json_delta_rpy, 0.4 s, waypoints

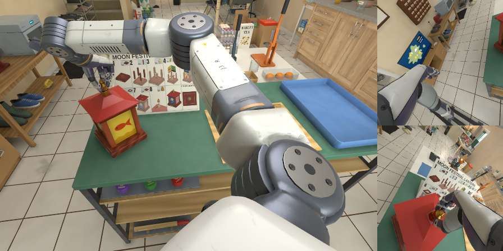R 680 -349 271, 0 0 -100, 43 -90 -1, 18, tips 15 29 124, 24 62 125, 6 62 125, -10 41 57, -21 40 52. L 594 52 274, 0 0 -100, -100 0 0, 96, tips 15 12 123, 21 -106 124, 4 -106 125, -13 -107 122, -28 -104 102. Base. Head -54 44. Camera 98 -67 621, 42 -58 -69, -81 -58 0

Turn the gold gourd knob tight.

{"right": {"position": {"x": -0.8, "y": 0.7, "z": -0.2}, "rotation": {"roll": -0.2, "pitch": 0.5, "yaw": -23.2}, "grip": 0.29, "thumb": {"thumb_x": 0.1, "thumb_y": -5.6, "thumb_z": 0.3}, "index": {"index_x": 0.1, "index_y": 6.7, "index_z": 0.3}, "middle": {"middle_x": 0.6, "middle_y": 6.4, "middle_z": 0.4}, "ring": {"ring_x": 0.2, "ring_y": -1.3, "ring_z": 1.0}, "little": {"little_x": 0.7, "little_y": -0.8, "little_z": 0.9}}, "left": {"position": {"x": -0.2, "y": 0.2, "z": -0.3}}, "base": {"forward": -0.1, "left": -0.1, "turn_left": 0.1}}
